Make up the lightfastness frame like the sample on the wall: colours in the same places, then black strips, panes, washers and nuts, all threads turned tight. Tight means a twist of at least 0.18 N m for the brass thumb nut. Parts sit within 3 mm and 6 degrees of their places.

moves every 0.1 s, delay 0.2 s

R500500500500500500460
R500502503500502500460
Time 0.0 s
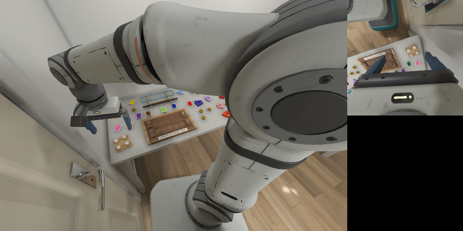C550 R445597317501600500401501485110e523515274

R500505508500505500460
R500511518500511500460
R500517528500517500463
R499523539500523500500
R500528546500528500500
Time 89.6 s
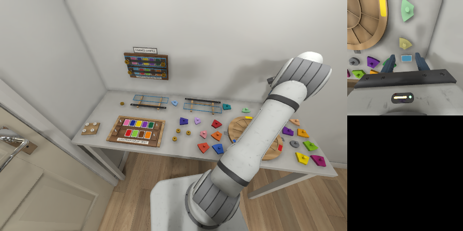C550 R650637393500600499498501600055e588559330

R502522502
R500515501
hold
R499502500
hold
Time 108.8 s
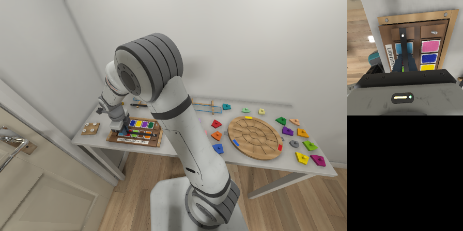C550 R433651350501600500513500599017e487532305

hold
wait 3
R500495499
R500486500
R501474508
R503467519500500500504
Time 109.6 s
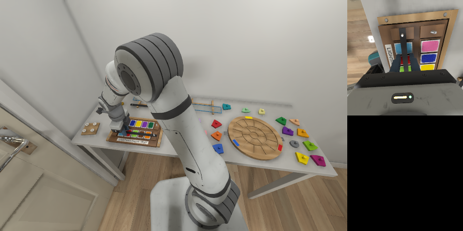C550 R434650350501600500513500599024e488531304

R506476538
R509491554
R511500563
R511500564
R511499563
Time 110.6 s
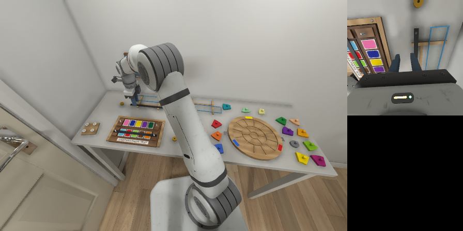C550 R442640400500600500513500599028e490546331

R500514500
R500509499
R500505500
hold
hold
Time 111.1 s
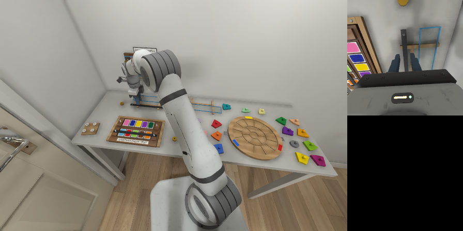C550 R443647405500600500513500599028e488550334

hold
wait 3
R502510500500501500500
R504519500
R503518500
R501509499500500500482
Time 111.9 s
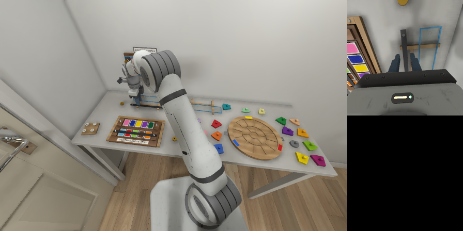C550 R443650405500600500513500599028e488551335

R500503499
R500501500500501500500
hold
hold
hold
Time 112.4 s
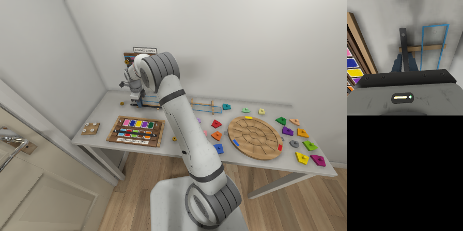C550 R444654405500600500514500599014e488552336

R500499500500500500495
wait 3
R500493500
R500485499
R499472495
R497465487
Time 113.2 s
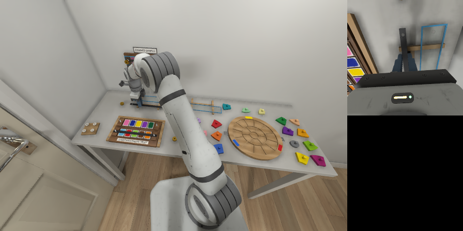C550 R444651405500600500514500599014e489550335

R493472467
R489487448
R487496439499499500500
R488499439499499500500
R489501446
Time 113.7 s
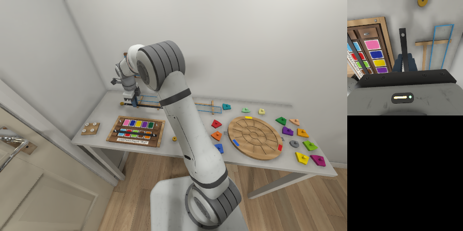C550 R439640385500600500514500599014e490538321

R491503456
R495508475
R498512491
R499512499
R500509500
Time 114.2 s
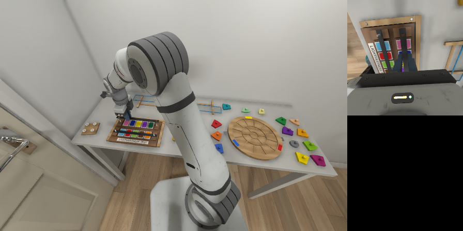C550 R436643367500600500513500599014e490533311

hold
R500501501
hold
R500500500
hold
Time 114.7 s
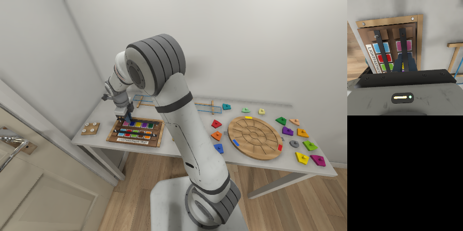C550 R436646367500600500513500599014e489534312

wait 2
R500501499
R500502499
R500504499
R500506500
R500507500
R500508500
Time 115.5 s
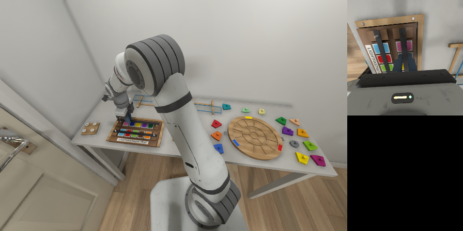C550 R436647366500600500513500599014e488534313

R500509499
R500509499
R500505500
hold
hold
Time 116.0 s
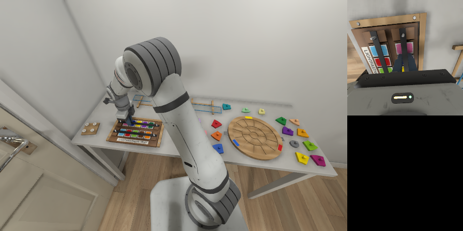C550 R435651366500600500513500599014e487536314

hold
hold
R500501500500500500510
hold
hold
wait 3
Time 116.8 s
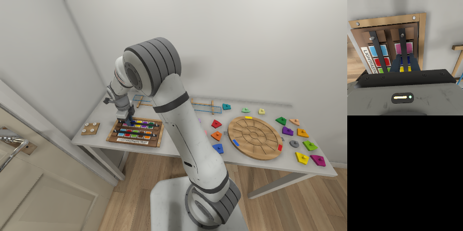C550 R435651366500600500513500599024e487536314

R500495499
R501487499
R503474501
R508466503
R526472510
R545484518500500500540
R555494522500500500540
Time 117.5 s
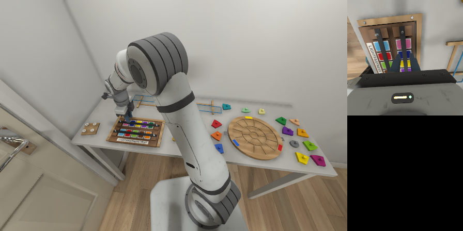C550 R438640367500600500513500599024e494531310

R556498522500500500540
R557500522501501499535
R557501523
R557500522
R557500522
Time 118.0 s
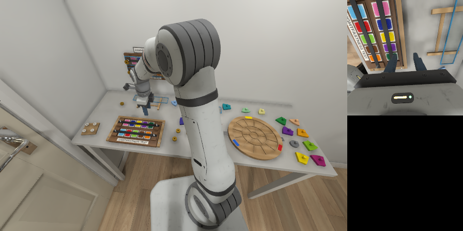C550 R468638379500600500514500599053e507527312

R557500522
R556500522
R556500522
R557500522
R557500522
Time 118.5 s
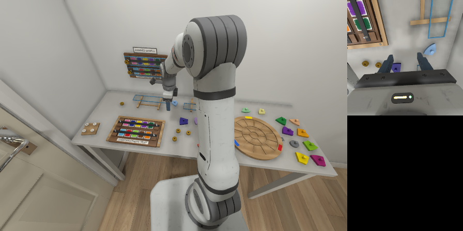C550 R498638391499600500514500599066e519527317

R554501521500501499500
R544509517
R531517512
R515520507
R504517502
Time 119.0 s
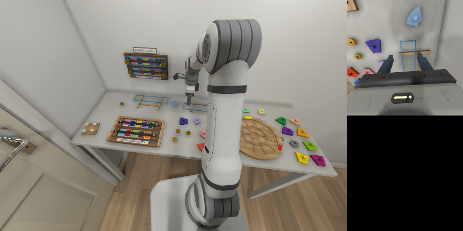C550 R525640401500600500515500599066e528531324

R500513500
R499509499
hold
R500501500
hold
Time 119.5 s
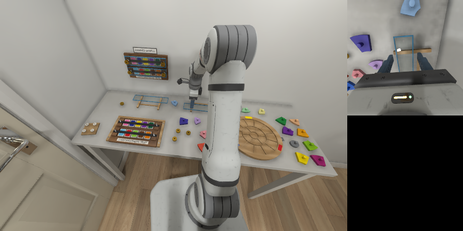C550 R527648402500600500515500599066e529533328

R500500500
hold
hold
hold
R509504497
R517509495500501500500
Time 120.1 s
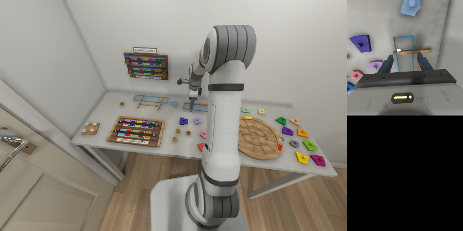C550 R528648402500600500515500599066e529533328

R514510497
R505509499
R500509500
R500509500500500500480
hold
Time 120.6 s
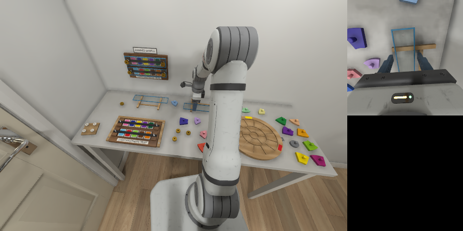C550 R532653401500600500516500599066e531534330

hold
hold
R500500500
hold
hold
hold
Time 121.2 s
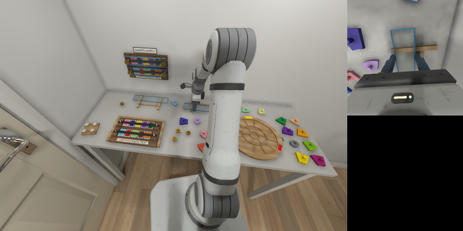C550 R532654401500600500516500599055e531535330

hold
R500493500
R500485500
R499471499
R494461497
R476466491
R456478484
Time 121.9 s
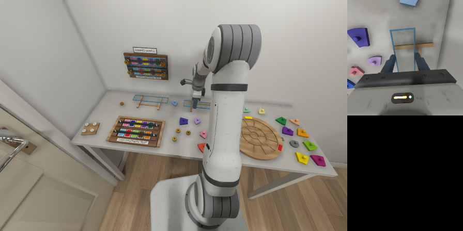C550 R531643400500600500516500599055e530531324

R444491480
R440497478
R440500479500499501500
R440500479
R440500478
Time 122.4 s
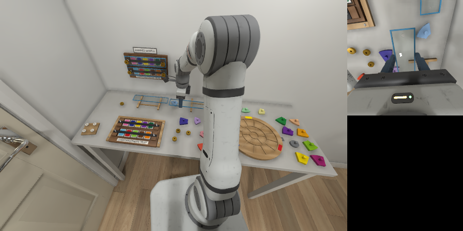C550 R503637390500600500515500599055e520526315

R439500478
R439500479499499501500
R440500479
R440500478
R440500478500499500500
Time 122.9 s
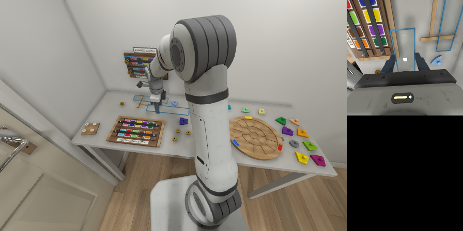C550 R471637379500600500514500599055e507527311

R440500479
R441501480
R451506483
R465512487
R482515493
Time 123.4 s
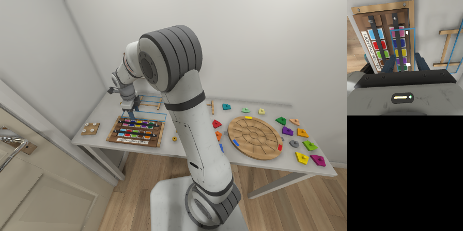C550 R440638368501600500514500599055e493531310

R494515498500500501500
R500512500
R501509501
hold
R500501500
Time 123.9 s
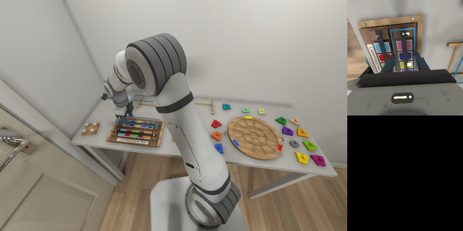C550 R435645366500600500513500599055e489534312

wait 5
R499500500
R499501500
R499503500
R500505500
R500506500
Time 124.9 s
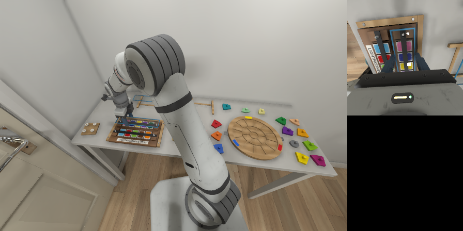C550 R435646366500600500513500599055e488534312

R500507500
R500507500
R500507500
hold
hold
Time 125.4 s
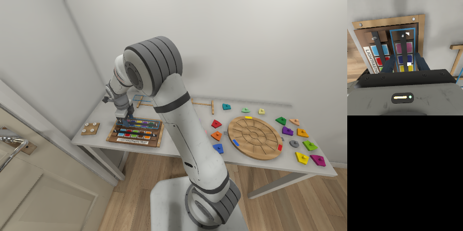C550 R435650366500600500513500599055e487535314

R500500500
hold
hold
R500500500500499500510
R500500500500499500507
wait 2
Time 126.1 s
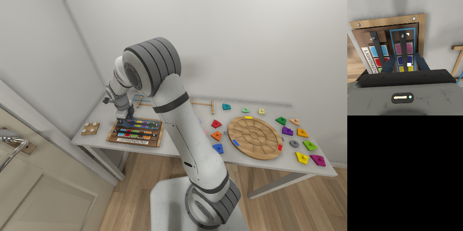C550 R435651367500600500513500599056e487536314

hold
hold
R500493499
R500486501
R501476508
R502471518500500500529
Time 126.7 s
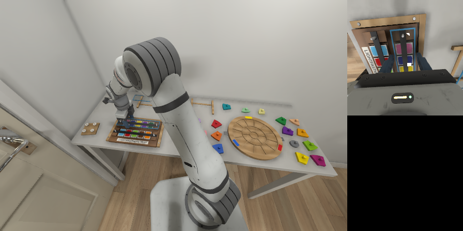C550 R435649366500600500513500599062e488535313

R504478536
R505491552
R506500561
R506501562
R506500561
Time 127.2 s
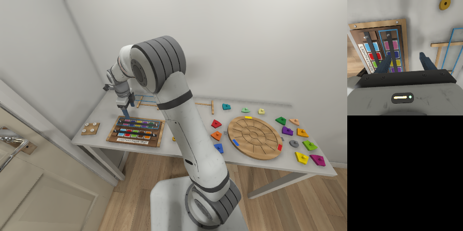C550 R437639384500600500513500599088e489540322

R505501559
R505506551
R504510540
R502514522
R500516507
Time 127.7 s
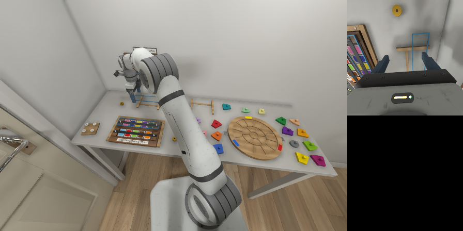C550 R440641415500600499513501599091e487558340

R500513500
R500509499
R500504500
hold
hold
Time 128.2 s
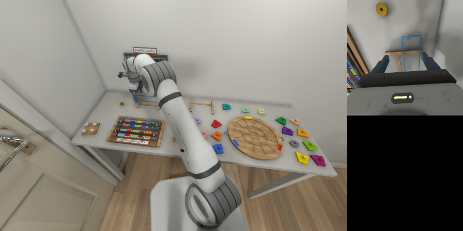C550 R440648418500600500513500599091e486561342

hold
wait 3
R511505501
R519509502500501500500
R515510502
R505510500
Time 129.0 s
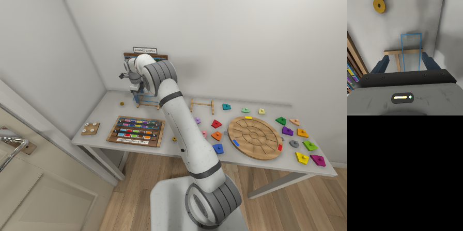C550 R444650419500600500513500599091e488560343

R500510500
R500509500
R500505500
hold
R500499500500500500460
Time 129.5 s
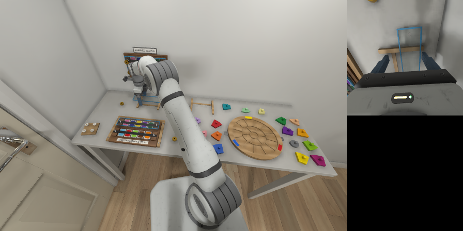C550 R445654419500600500513500599091e488561344

R500500500500500500460
R500500500500500500460
R500499499500500500460
R500499499500500500465
hold
hold
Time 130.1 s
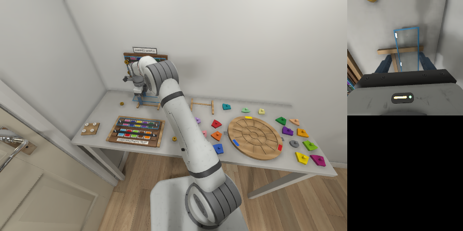C550 R445654419500600500513500599067e488561344

hold
hold
hold
R500494500
R500486500
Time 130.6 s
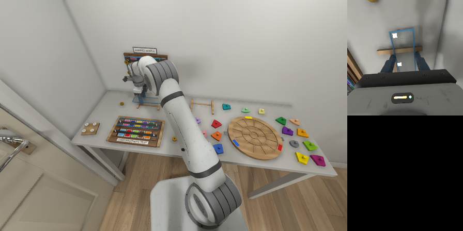C550 R445654419500600500513500599056e488561344

R500473499
R500465494
R496469476
R492479457
R490489445
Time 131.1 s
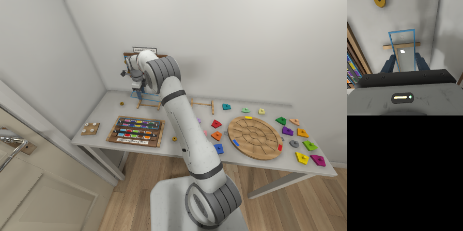C550 R445641414500600500514500599055e489554338

R490496442
R490499441
R490499441
R490499440
R489500441
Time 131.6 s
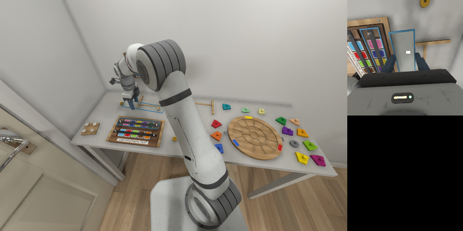C550 R439639384500600500513500599055e491537319

R489500442
R490500444
R492503453
R494508465
R497511482
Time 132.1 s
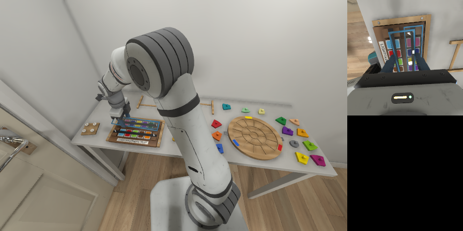C550 R434639354500600501513499599055e492529304

R499512494
R500511500
R500508501500500501500
R500504500
R500501500
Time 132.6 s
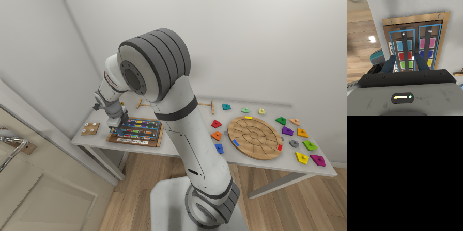C550 R433645349501600500513500599055e490529303

hold
hold
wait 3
R500502500500501499500
R500504500500502499500
R500506500
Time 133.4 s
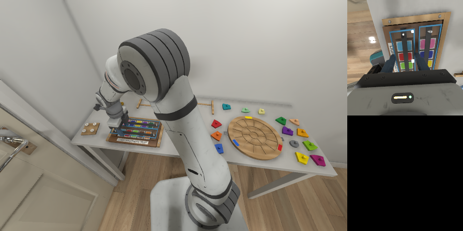C550 R433646349501600500514500599055e489529303

R500506500
R500507500500500500500
R500510500
R500513500
R500516500
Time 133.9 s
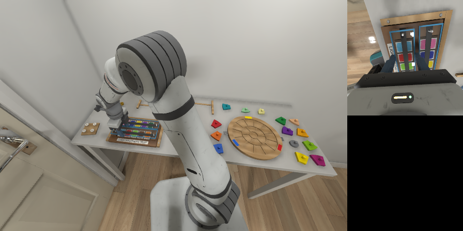C549 R433647350501600500515500599055e488530304

hold
hold
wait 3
R501505500
R501500500
R501496500
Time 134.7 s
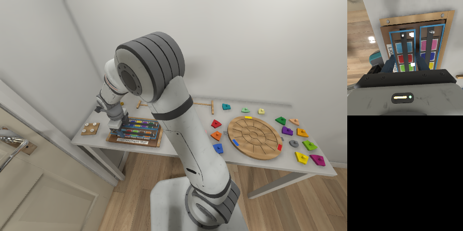C550 R433649350501600500514500599055e488531305

R501492500
R500492500
R500495500
hold
hold
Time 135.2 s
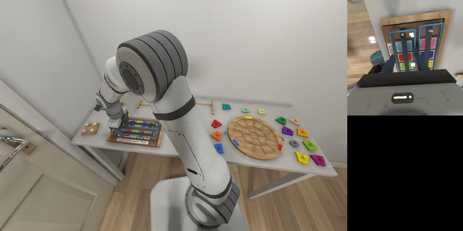C550 R433646349501600500515500599055e489530303

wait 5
R500503500
R500507500501499500500
R500508500
R500507499501499500500
R500506499
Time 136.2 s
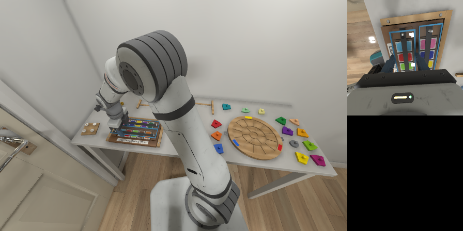C550 R433648349501600501514499599055e488530304

R500508499
R500511499
R500514499
R500515500
hold
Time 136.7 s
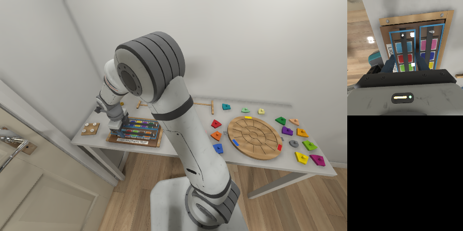C549 R433649350501600502514498599056e487531304

hold
R500510499
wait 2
R500505499
R500501499
R500496499
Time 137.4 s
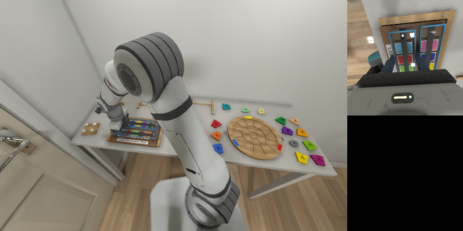C550 R433650350501600502513498599055e487531305

R500492499
R500492500
R500495500
hold
hold
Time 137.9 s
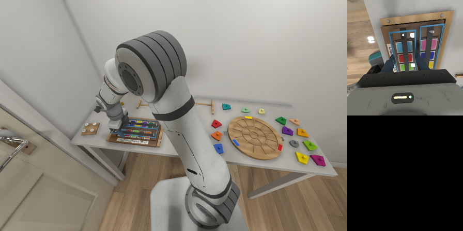C550 R433647349501600501514498599055e489530303

hold
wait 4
R500504500501500499500
R500507500
R500508500501499500500
R501506501
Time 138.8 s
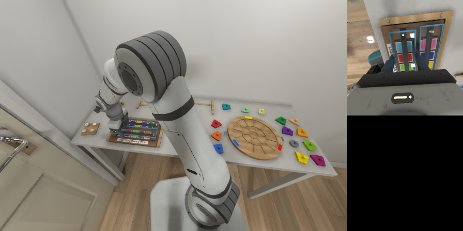C550 R433649349502600502514498599055e488530304

R500506500
R500509500
R500512500
R500515500
hold
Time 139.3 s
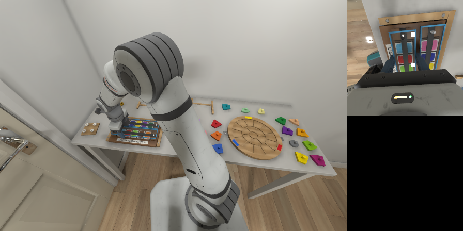C549 R433650350501600503513497599055e487531305

hold
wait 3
R500506500
R500502500
R500497500
R500493500
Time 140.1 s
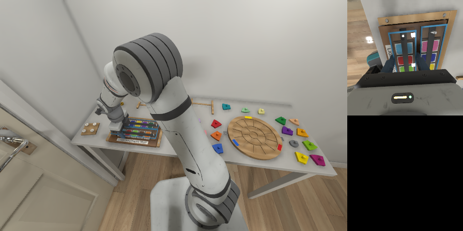C550 R433651350501600503513497599055e487531304

R500492500
R500495500
R500498500
hold
hold
